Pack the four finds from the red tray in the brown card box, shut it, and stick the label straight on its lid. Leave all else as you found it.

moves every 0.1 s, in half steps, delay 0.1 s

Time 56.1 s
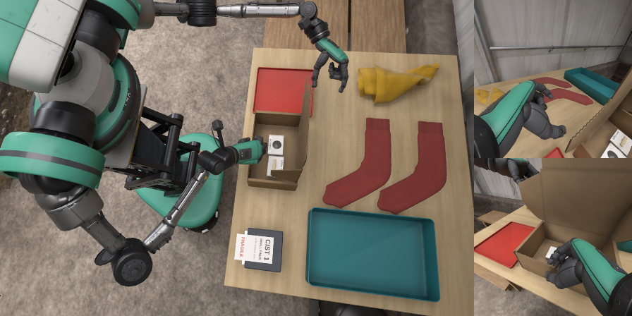C572 R491726336503582558600500495009t515534625i521558626m504559626r488561622l472561609e412690241 L551701368484570430409518538044t515493625i515413625m506456575r490460566l479461560e455678427

Rt500505500i500493500m500494500r500494500l501495500
Rt500505500i500497499m500494499r500494500l500495500
Rt499505500r500494500
R498502500t500507497i500493497r500492500l500494500
R498506500t502520491i499486495m501495497
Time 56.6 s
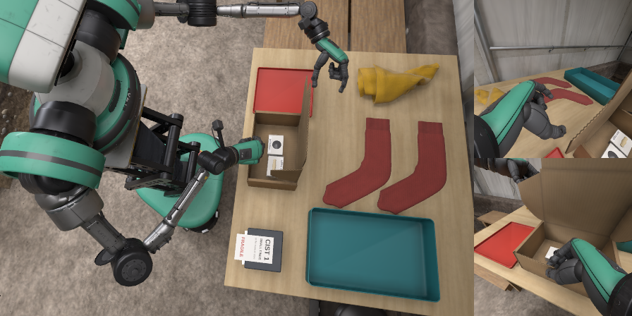C572 R491726336503582558600500495000t515539625i521554626m504553626r488552622l472553610e412690241 L551701368484570430409518538044t515493625i515413625m506456575r490460566l479461560e455678427

R498508500t504531484i498480492m501491495r501495497
R498508500t504534482i498479491m501491495r501493496
hold
Rr501495497l501498499
Rr502494497
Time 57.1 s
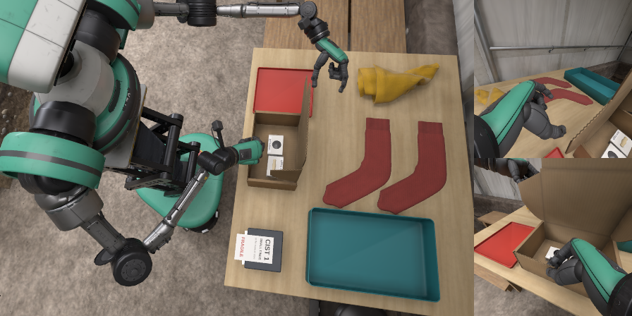C572 R491727336503581558600499495000t516540624i520552626m505552625r487550622l472548609e412690241 L551701368484570430409518538044t515493625i515413625m506456575r490460566l479461560e455678427

hold
L496500501
L474500505
L450502507e460514548
L436504505
L435504497
L438504485t500501500
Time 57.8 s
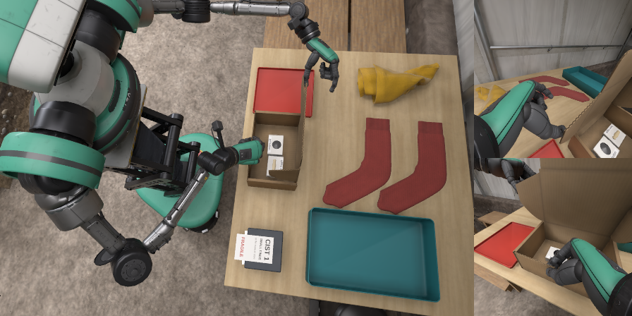C572 R491727336503581558600499495000t516540624i520552626m505551625r487550622l472548609e411690241 L541701369485570430409518537043t515493625i515413625m506456575r490460566l479461560e446681437

L444502471
L454502459
L463502450t503502500
L474502444t504502500
L482502444
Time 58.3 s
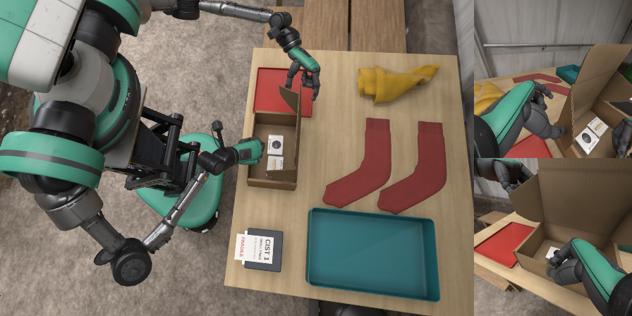C572 R491727336503581558600499495000t516540624i520552626m505551625r488550622l472548609e411690241 L529702360485570430409518538044t513494624i515413625m506456575r490460566l479461560e440684440

L477500459t504501500
L466502480
Rm500493496 L461506497t504500500
L464508502500502500500
L465512506500508500500
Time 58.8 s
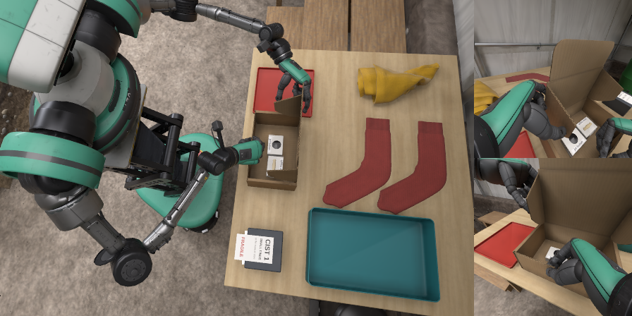C572 R491727336503581558600499495000t516540624i520552626m505551625r488550622l472548609e411690241 L522703353485570430409518538046t516495624i515411625m506456575r490460566l479461560e437684443

Rt502526488i499484493m500494497r501495498l500499500 L467518508500514502500t501498500i500503500
Rt500509497i500495498m500498499r500498499l500499500 L473520511500522502500t499492500i500510500m500500498r500500498l500500499
R498504500t500499500i500501500m500501500r500501500l500501500 L480522512500530502500t500485500i501519501m500500497r500500497l500500497
R500502500t500499500i500501500m500501500l499502500 L488518510501530504500t500481499i501523500m500500497r500500497
R500500500t500499500i500502500m500502500r500502500l500502500 L491514508503524506500t501491500i501513500m500500497r500500497l501500497
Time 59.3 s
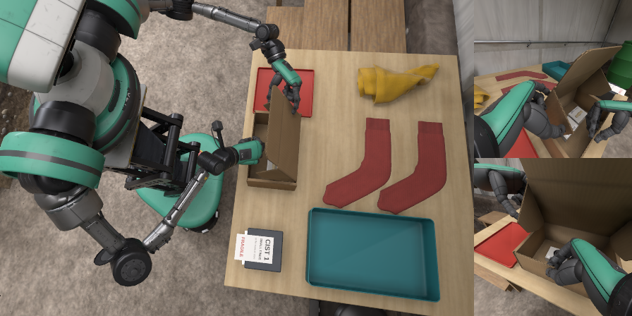C572 R490727336503582558600499495000t516537625i521553626m505552625r487551622l472549609e411690241 L515707356473570434417518553035t515486624i516416626m506456572r490460564l479461558e436686442

R502498500t500499499i500503500m500503500r500503500l500503500 L495510505505518505500t501498500i500507499m500500497r500500497
R500494500t500496499i500507500m500506500r500508500l500506500 L497508505505514505500m500500497r500500497l501499498
R500478500t499490499i500513500m500511500r500514500l500516500 L496506503t500502500i499502500m500500497r500500497l500499498
R496462499t499487500i500513500m500512501r500510499 L494506503503502504500t500503500i499501500m500500497r500499498
R481448487500494500500t499492500m499509500r500510500 L494506503503500504500t500508500i499495500m500500506r500500503l500500502
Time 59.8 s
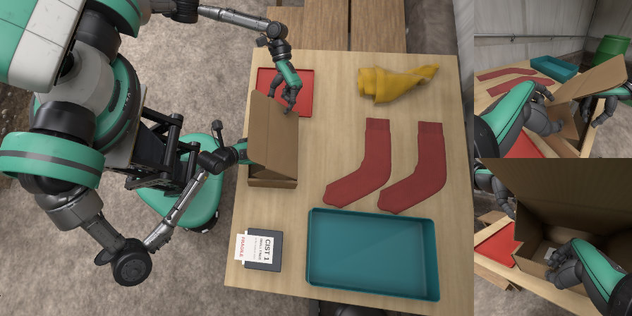C572 R490724336503582558600500495018t515529624i521563626m505562625r487562622l472561610e412689240 L513708357462570439424514563029t515482624i516421625m506456568r490460560l479460554e439685440

R466444469504486499500t500498500i500503499l500507500e487452448 L496506501t500511500i499491500m500500506r500500503
R449454444506478501500e462428423 L498506498505500503500i499491500m500500506
R439472421509474503500r500501500e440408415 L496506499i499494500r500500502l500500502
R449484397508476501500 L494504499505500505500
R469492382508480501500 L490510500505500507500i500501500r500500502l500500502
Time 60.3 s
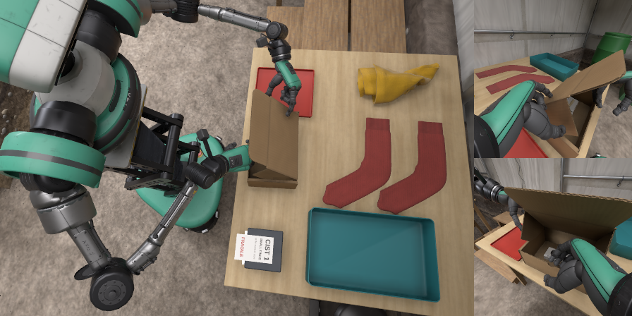C572 R479714323493579561599500511028t515525624i521568625m504568625r487569622l472571609e401670223 L512710357461571441423510563046t515493624i515407625m506456574r491460564l479460557e439685440

R488494376507486503500 L488518500510500510500i500504500r500500502l500500502
R500496376507490503500e446430473 L486524502513500514500i500505500
R524496384505492503500e466474490 L488530500516500520500i500505500
R559496396503496508500 L490538500518500521500i500505501
R594492422502500512500 L496526499513502516500i500505501
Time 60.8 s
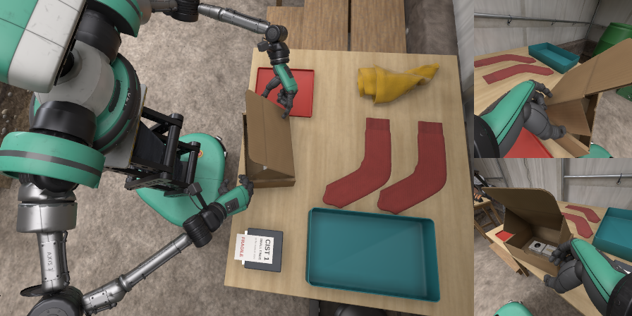C572 R478712294484576564597501522028t515525624i521568625m504568625r487569622l472571609e391657217 L509715358452571448423495563046t515494624i515410625m506456574r491460566l479460559e441684440

R619490452500506514500 L502500500502504502500i500505501
R632492474499510514500 L510468500492504491500i500504500e507490505
R635492482496514513500 L520438500489506486500
R633492493496514513500 L508420499492508487500i500499500
R633494507496514513500 L475414494494506491500i500498500
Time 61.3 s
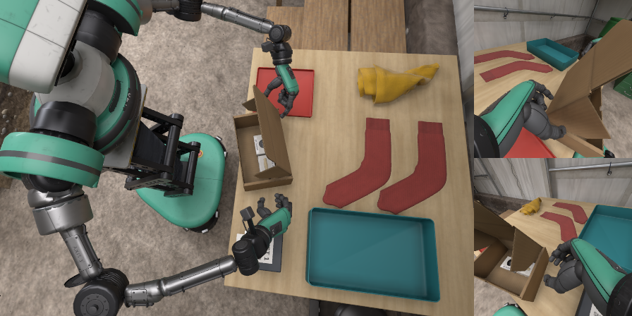C572 R510710283480573565598513516028t515525624i521568625m504568625r487569622l472571609e416670229 L511709357452571449425498566043t515494624i515415625m506456574r491460566l479460559e444681440

R617500538496510511500e613496575 L444414494499504494500i500498500
R587504576495508507500 L428416495501504494500
R555508606496506503500 L424424483503502493500
R532510622 L426436460505502493500
R518514621 L436452438505502493500
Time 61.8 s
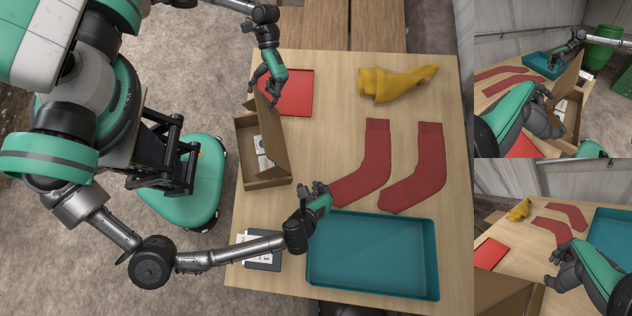C572 R533710299478572566597521510028t515525624i521568625m504568625r487569622l472571609e438671246 L496688355456575451427502568044t515494624i515413625m506456574r491460566l479460559e439675449

R513516607 L448468426503502493500
R509520584 L463482431503500495500
R507518560 L477490449503500495500
R504512534 L486494470
R500504514 L492496487
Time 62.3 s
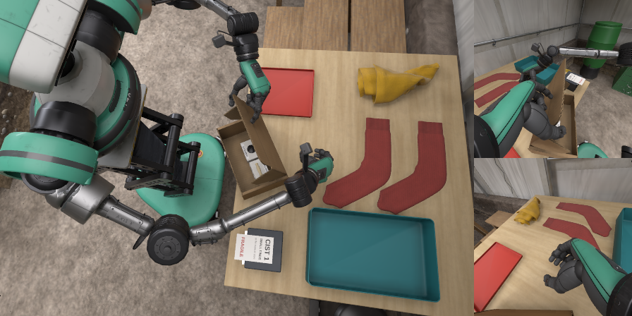C572 R535714322478573565597521509028t515525624i521568625m504568625r487569622l472571609e443673256 L486682339460579454428504569044t515494624i515412625m506456574r491460566l479460559e444676444

Re502494498 L497498496
hold
L500500500
hold
R498496490500498498500
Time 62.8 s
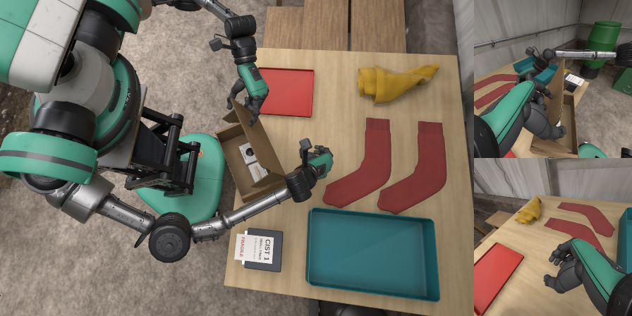C572 R535715323479573565597521509028t515525624i521568625m504568625r487569622l472571609e443672256 L486682338460579454428504569044t515494624i515413625m506456574r491460566l479460559e444676444

R494488477
R486474454499496496500
R478462433499496492500
R471448418496494491500 L499498506
R462438413497492492500 L502494520
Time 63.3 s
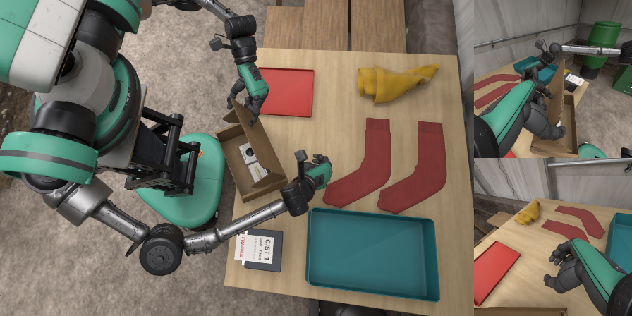C572 R531708309481575563598516512028t515525624i521568625m504568625r487569622l472571609e437671245 L486682339460579454428504569044t515494624i515413625m506456574r491460566l479460559e444676444

R453430417497492492500 L504492534
R442430423499490492500e441470431 L504492544
R429432433499490492500 L504494556
R418436441499490492500 L503498573
R405446458497488494500 L512504579500498500500
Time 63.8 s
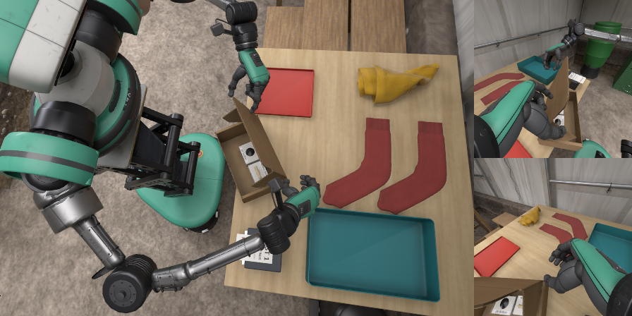C572 R515691290482578560598508518028t515525624i521568625m504568625r487569622l472571609e421664228 L487681351460579453428504569044t515494624i515413625m506456574r491460566l479460559e437672452

R394458474497488494500 L528508576498496500500
R387474494499488494500 L556516563496492499500
R384492509499486496500 L584526548494488499500
R389512526499486496500 L600534535491484497500e518518478
R396530541499486496500 L607536530491482497500
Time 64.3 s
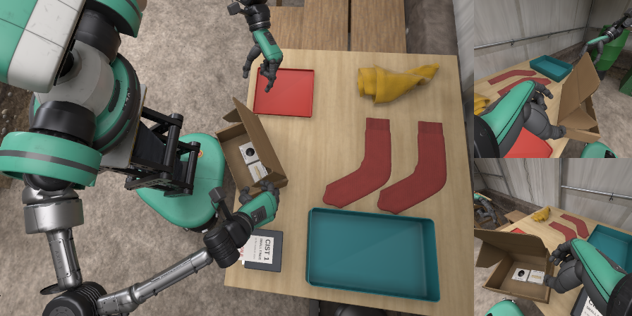C572 R487686289481581556596503528028t515525624i521568625m504568625r487569622l472571609e397654217 L503685366465577447422508562044t515494624i515413625m506456574r491460566l479460559e434671454

R406546555500488498500 L607536532491482497500
R420560565500488498500 L605536532491482497500
R440570572500488498500 L605534532493480495500
R459580578500488498500 L607534530493480495500
R479582577502488498500 L605534528493482495500
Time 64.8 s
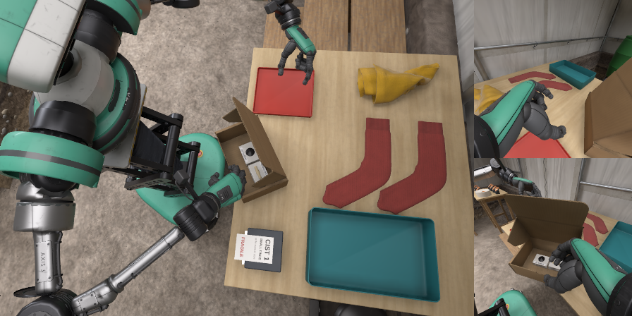C572 R468702305477582553592501538028t515525624i521568625m504568625r487569622l472571609e392654216 L530694375476573436414514548044t515494624i515413625m506456574r491460566l479460559e443677444

R497580572502488498500e545572524 L596532526493484497500
R506566558500492500500e543560527 L579526522493486497500
R506546544498494500500 L556518516495488497500
R502526524 L532508509
R498512511 L513502502
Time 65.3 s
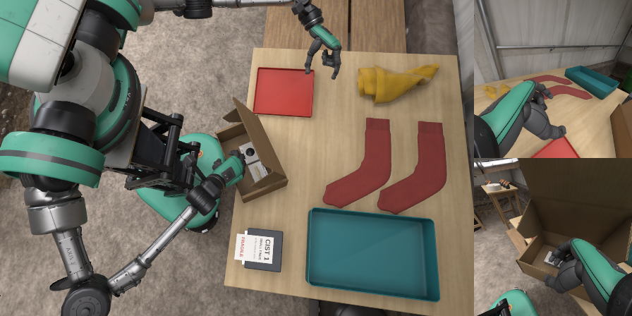C572 R469717319474582551589501545028t515525624i521568625m504568625r487569622l472571609e401668222 L548701380484570430409518538044t515494624i515413625m506456574r491460566l479460559e452677433

hold
hold
hold
hold
R498518500502500498500t500502500i500499500m500498500r500497500l500497500
R498534502i501500500m500500501
